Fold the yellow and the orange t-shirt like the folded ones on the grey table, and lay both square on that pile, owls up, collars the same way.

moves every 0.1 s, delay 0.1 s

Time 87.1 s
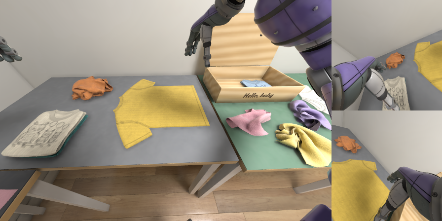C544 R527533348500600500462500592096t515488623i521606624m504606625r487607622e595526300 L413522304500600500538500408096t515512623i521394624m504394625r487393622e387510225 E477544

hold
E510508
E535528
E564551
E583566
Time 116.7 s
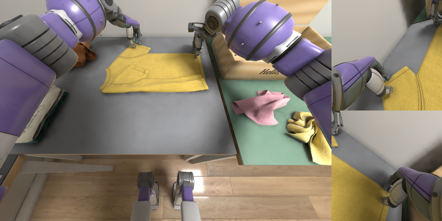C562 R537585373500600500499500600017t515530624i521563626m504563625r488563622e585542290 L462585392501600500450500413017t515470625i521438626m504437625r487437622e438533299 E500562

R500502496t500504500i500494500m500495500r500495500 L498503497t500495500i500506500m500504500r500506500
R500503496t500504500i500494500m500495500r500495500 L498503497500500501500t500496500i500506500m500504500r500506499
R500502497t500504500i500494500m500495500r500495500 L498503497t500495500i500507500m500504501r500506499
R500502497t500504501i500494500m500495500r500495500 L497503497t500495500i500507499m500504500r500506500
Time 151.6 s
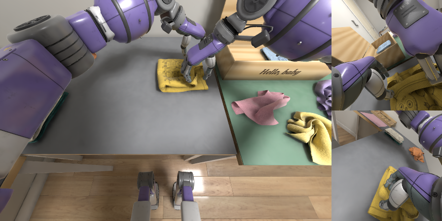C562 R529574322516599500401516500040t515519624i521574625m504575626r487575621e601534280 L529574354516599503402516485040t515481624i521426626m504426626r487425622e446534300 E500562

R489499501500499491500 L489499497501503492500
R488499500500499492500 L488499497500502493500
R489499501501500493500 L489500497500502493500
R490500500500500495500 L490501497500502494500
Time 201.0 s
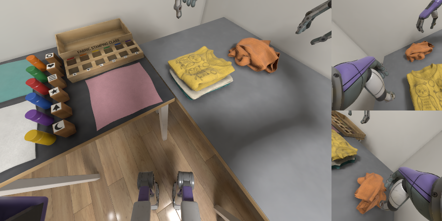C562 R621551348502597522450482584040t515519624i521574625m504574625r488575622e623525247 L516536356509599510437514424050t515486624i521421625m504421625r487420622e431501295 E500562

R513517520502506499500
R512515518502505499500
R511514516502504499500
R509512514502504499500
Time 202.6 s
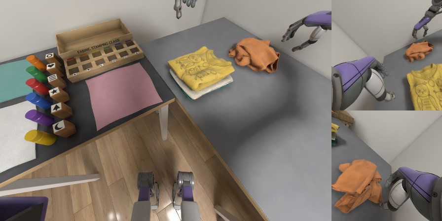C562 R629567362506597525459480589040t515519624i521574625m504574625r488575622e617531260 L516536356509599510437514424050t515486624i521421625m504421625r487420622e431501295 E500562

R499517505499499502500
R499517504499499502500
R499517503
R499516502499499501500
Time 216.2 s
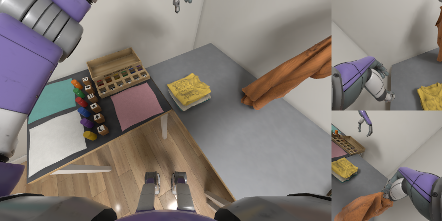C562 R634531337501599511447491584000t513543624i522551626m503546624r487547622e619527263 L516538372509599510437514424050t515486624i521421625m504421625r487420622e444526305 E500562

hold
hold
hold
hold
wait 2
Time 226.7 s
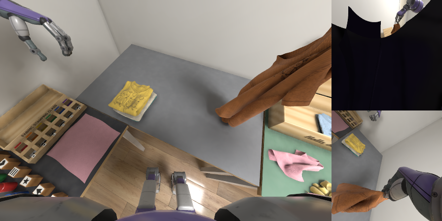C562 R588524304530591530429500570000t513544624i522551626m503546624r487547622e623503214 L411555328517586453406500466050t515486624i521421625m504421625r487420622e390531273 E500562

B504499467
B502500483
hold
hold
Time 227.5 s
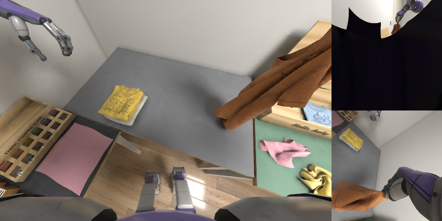C562 R588524304530591530429500571000t513544624i522551626m503546624r487547622e623503212 L411555328517587453406500466050t515486624i521421625m504421625r487420622e391531276 E500562

hold
hold
hold
hold
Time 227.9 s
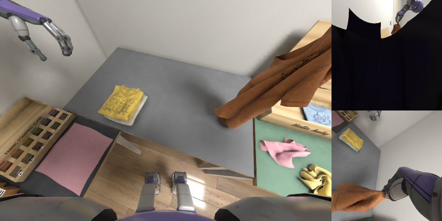C562 R588524304530591530429500571000t513544624i522551626m503546624r487547622e623503212 L411555328517586453406500466050t515486624i521421625m504421625r487420622e392531276 E500562

hold
hold
R496500503500499500500 L503500502499498500500t500505500i500495500m500495500r500495500
R491500506500498500500 L506499504499496499500
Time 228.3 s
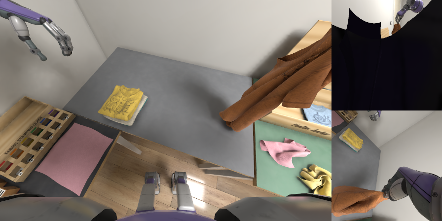C562 R588524304530590530429500570000t513544624i522551626m503546624r487547622e623503212 L411555328517586453406500466050t515486624i521421625m504421625r487420622e392531276 E500562

R487500509500496500500 L508499507498494499500
R485500510499496501500 L509499508498493499500
R483500512499495501500 L512499508498492499500
R481500512500495501500 L514499508498491498500
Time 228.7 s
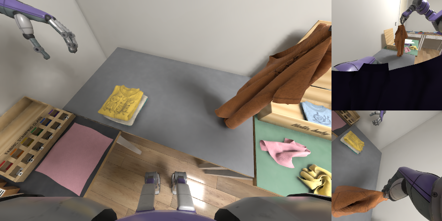C562 R582524308528591531426500567000t513544624i522551626m503546624r487547622e624506219 L415554331522585452409500458060t515491624i521416625m504416625r487415622e392531277 E500562

R479500512500494500500 L515499509497490498500
R477500513500494500500 L517499510497489498500
R475499513500493500500 L518499510497488498500
R474500513500493501500 L520499511497488498500
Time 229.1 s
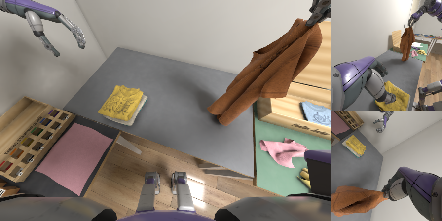C562 R572524314525591533419501559000t513544624i522551626m503546624r487547622e622497228 L423554335533582453418500443060t515491624i521416625m504416625r487415622e392533276 E500562

R473500512499492501500 L522499511497488497500
R473500512499492501500 L523498512497488497500
R471500512500492501500 L525498512497490498500
R470500511500493501500 L526498512498494498500
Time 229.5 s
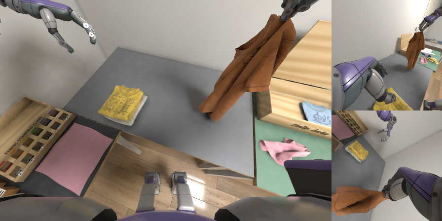C562 R562524318521592534414501551000t513544624i522551626m503547624r487547622e618488232 L432553340542579455427500432060t515491624i521416625m504416625r487415622e392535276 E500562

R471500510500492501500 L528499513498498498500
R471500510499492501500 L530499513498499498500e512499514
R471501509499491501500 L530499512498500498500
R471500507499490501500 L530498511499500498500
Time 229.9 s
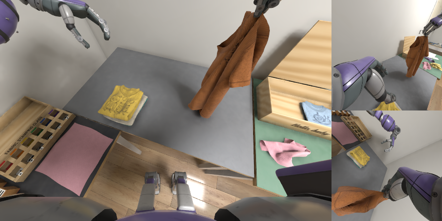C562 R550524323517592535409501542000t513545624i522551626m503547624r487547622e612480240 L443552345545577454429499429060t515491624i521416625m504416625r487415622e395536280 E500562

R471500505499489502500 L531498511499500498500
R472501504499490501500 L531498512498500498500
R473502503499491501500 L530499511498500498500
R474501502499491501500 L529499510
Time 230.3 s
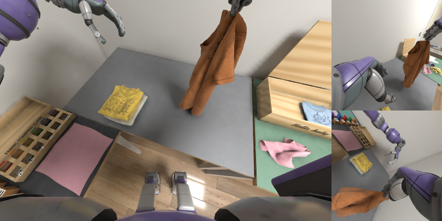C562 R538525325511593536404501528000t512545624i522551626m503547624r487547622e607477249 L456552350547574452429500430060t515491624i521416625m504416625r487415622e402536286 E500562

R476501501499491501500 L528499508499500498500
R477501500499492501500 L526498508
R479501500499493501500 L524499508499499499500
R481500500499494500500 L523499507499499499500
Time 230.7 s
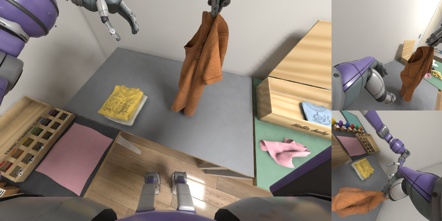C562 R527525325506594535401500516000t512545624i522550626m503547624r487547622e603475256 L468551353549572451429500430060t515491624i521416625m504416625r487415622e409536291 E500562

R484501499499495500500e494502513 L520499506499500499500e510497507
R486501499499495500500e496504512 L516499504499500499500
R492501500e499504508 L509499503
R497499500500499501500
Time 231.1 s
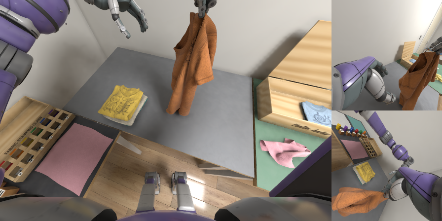C562 R521525325503594534400500509000t512545624i522550626m503547624r487547622e600475261 L475550355550571450429500429060t515491624i521416625m504416625r487415622e413535294 E500562

hold
hold
hold
hold
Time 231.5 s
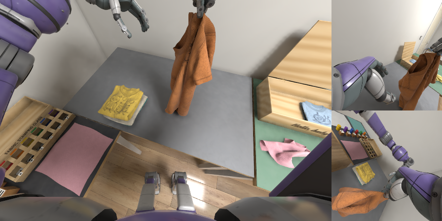C562 R521526325503594534400500509000t512545624i522550626m503547624r487547622e600476262 L476550355550571450429500429060t515491624i521416625m504416625r487415622e414535295 E500562

hold
hold
hold
hold
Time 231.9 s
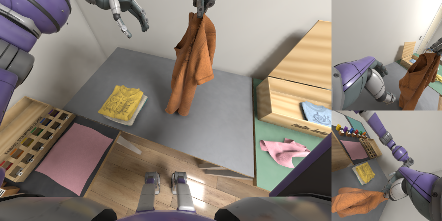C562 R521526325503594534400500509000t512545624i522550626m503547624r487547622e600476262 L475551355550571450429500429060t515491624i521416625m504416625r487415622e414535295 E500562

hold
hold
hold
hold
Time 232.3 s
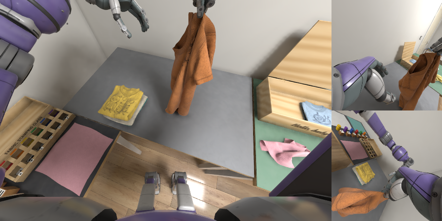C562 R521525325503594534400500509000t512545624i522550626m503547624r487547622e600476262 L475551355550571450429500429060t515491624i521416625m504416625r487415622e414535295 E500562

hold
hold
hold
hold
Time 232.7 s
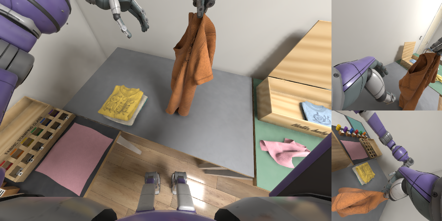C562 R521525325503594534400500509000t512545624i522550626m503547624r487547622e600476262 L475551355550571450429500429060t515491624i521416625m504416625r487415622e414535295 E500562

hold
hold
hold
hold
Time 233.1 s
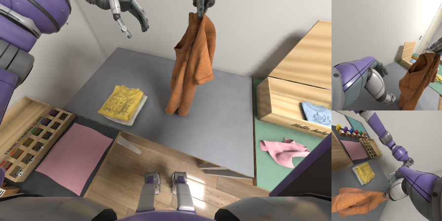C562 R521525325503594534400500509000t512545624i522550626m503547624r487547622e600476262 L475550355550571450429500429060t515491624i521416625m504416625r487415622e414535295 E500562

hold
hold
hold
hold
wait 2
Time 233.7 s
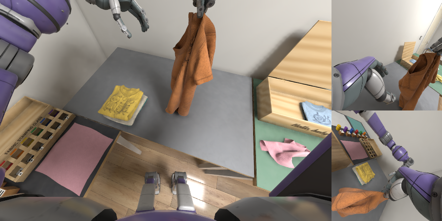C562 R521525325503594534400500509000t512545624i522550626m503547624r487547622e600476262 L475550355550571450429500429060t515491624i521416625m504416625r487415622e414535295 E500562

hold
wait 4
L500501499t500499500r500501500
L502502498500498499500m500501500r500505500
L503504495500496499500t500491500i500504500m500502500
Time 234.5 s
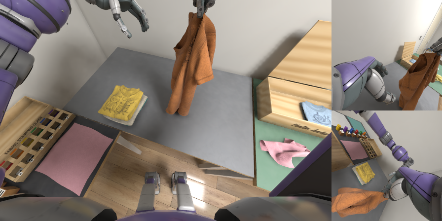C562 R521525325503594534400500509000t512545624i522550626m503547624r487547622e600476262 L475551355550571450429500429060t515491624i521416625m504416625r487415622e414535295 E500562

L505505493499494499500t500498500i500502500r500502500
L505506491499492498500t500496500i500502500m500502500r500501500
L507506490499491498500t501486498i500508499m500506499
L507507490499491498500t500499500i500501500m500501500
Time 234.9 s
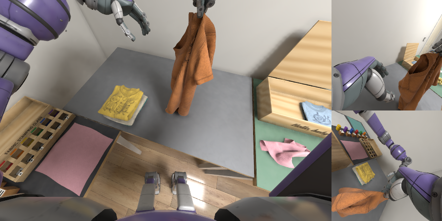C562 R521525325503594534400500509000t512545624i522550626m503547624r487547622e600476262 L478552353555570454435500424053t515486625i521418625m504418625r487419622e409539291 E500562

L508508489499490498500t500504500i501500500m500501500
L509509488499489497500
L510510488499488497500
L511510488498488497500
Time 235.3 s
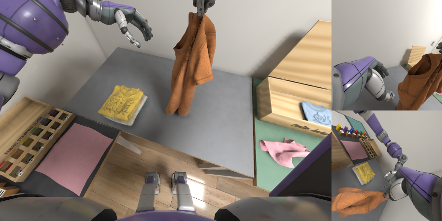C562 R521526325503594534400500509000t512545624i522550626m503547624r487547622e600476262 L481556349563567461447501415049t515485624i521421625m504420625r487420622e402542284 E500562

L512511488498488497500
L513511488498487497500
L513512487499487497500
L513511487499487497500
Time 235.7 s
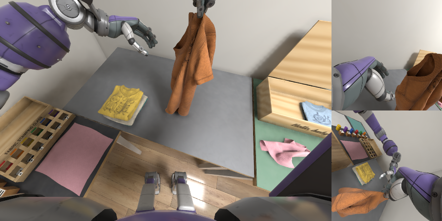C562 R521526325503594534400500509000t512545624i522550626m503547624r487547622e600476262 L486560344572564472463501407050t515485624i522421625m504421625r487420622e396545278 E500562

L514512488498487497500
L515511489498487497500
L515513489499489498500
L515514490500490498500e502509498
